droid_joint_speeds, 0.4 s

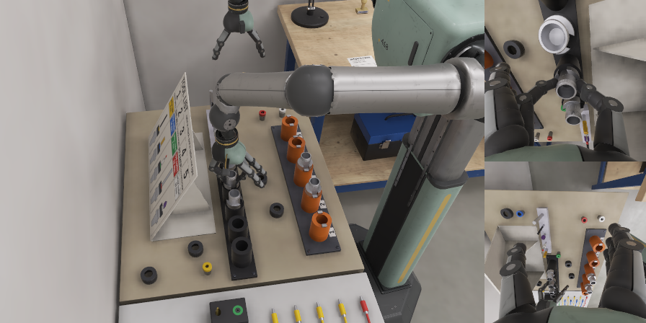R joints 136 72 -140 120 -78 9 -47, 418 -409 1134, 0 1 -100, -100 1 0, 126, tips 0 -75 145, 23 74 147, 0 74 147, -23 74 147. L joints 95 -7 -127 71 -57 19 -31, 529 -38 975, -6 3 -100, 93 -37 -7, 25, tips 0 24 144, 23 -88 140, 0 -18 146, -23 -89 140. Torso joints 906. Base. Camera 706 760 1951, -17 -65 -74, -97 24 1

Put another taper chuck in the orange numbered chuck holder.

[0.00, 0.00, 0.00, 0.01, 0.00, 0.00, 0.00, 0.00, 0.000, 0.000, 0.000, 0.000, 0.000, 0.000, 0.000, 0.000, 0.000, 0.000, 0.000, 0.000, 0.04, 0.02, 0.02, 0.04, -0.02, 0.01, 0.01, 0.93, 0.000, -0.003, -0.002, 0.000, 0.012, 0.004, 0.000, 0.003, -0.005, 0.000, 0.000, 0.000, 0.000, 0.000, 0.000, 0.000]
